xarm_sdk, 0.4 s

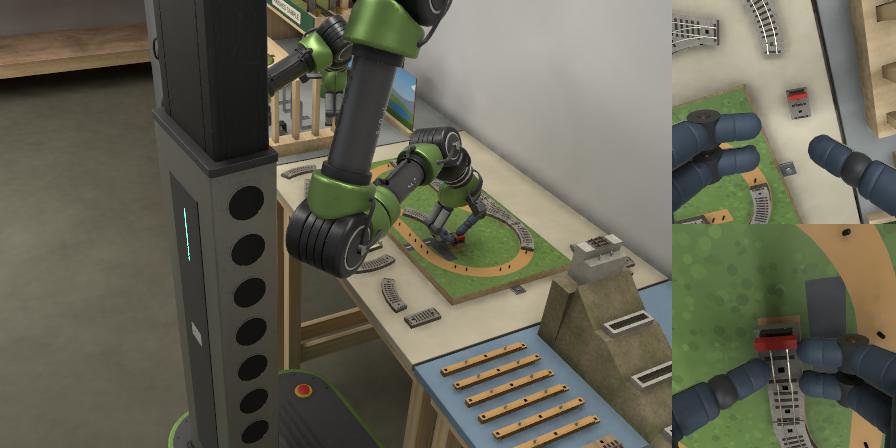R 326 -154 884, 2 0 -100, -99 12 -2, 16, tips 0 -17 129, 12 16 131, -12 16 131. L 299 270 975, 0 0 -100, 50 87 0, 28, tips 0 23 130, 12 -22 131, -12 -22 131. Base. Camera -514 -960 1663, 47 69 -55, 84 -54 4
right.set_servo_cartesian([325.7, -154.3, 884.1, -178.9, 0.0, -96.8])
right.set_gripper_position(106)
right.move_thumb(0.0, -16.9, 129.3)
right.move_index(11.5, 16.0, 130.9)
right.move_middle(-11.5, 16.0, 130.9)
left.set_servo_cartesian([299.2, 270.3, 974.6, 179.9, 0.1, 150.0])
left.set_gripper_position(189)
left.move_thumb(0.0, 23.3, 129.8)
left.move_index(11.5, -21.8, 130.9)
left.move_middle(-11.5, -21.8, 131.1)
base.move(0.0, 0.0, 0.0)

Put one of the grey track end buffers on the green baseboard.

right.set_servo_cartesian([325.8, -153.8, 875.8, -178.8, 0.0, -96.8])
right.set_gripper_position(7)
right.move_thumb(0.0, -10.2, 126.0)
right.move_index(11.5, 11.0, 128.6)
right.move_middle(-11.5, 10.3, 128.5)
left.set_gripper_position(190)
left.move_thumb(0.0, 23.4, 129.7)
left.move_index(11.5, -21.9, 130.9)
left.move_middle(-11.5, -21.9, 131.0)
base.move(0.0, 0.1, 0.0)
